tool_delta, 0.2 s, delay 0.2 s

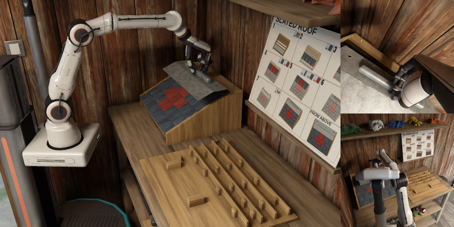R 108 651 1715, -3 100 -2, 93 4 35, 16, tips 22 46 176, 34 83 178, 9 84 178, -14 61 80, -31 59 72. Base. Camera 928, -2 46 89, 100 4 0

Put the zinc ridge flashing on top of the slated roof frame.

R524558499498501503485t503526491i497487495m498489495r500500500l501500500 B500500500
